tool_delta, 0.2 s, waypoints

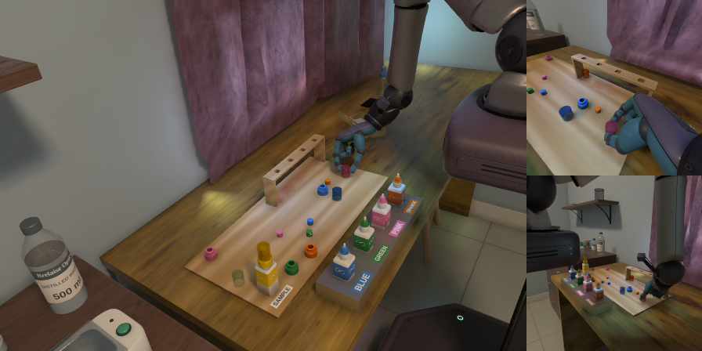R 174 602 949, -19 85 -50, -94 0 35, 11, tips 15 29 124, 15 63 126, 7 45 64, -10 42 58, -22 41 52. Base. Camera 635, -5 54 84, 100 9 0

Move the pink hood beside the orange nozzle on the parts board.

R499499500501500499501t500498500i500503500m500499501r500500500l500500500
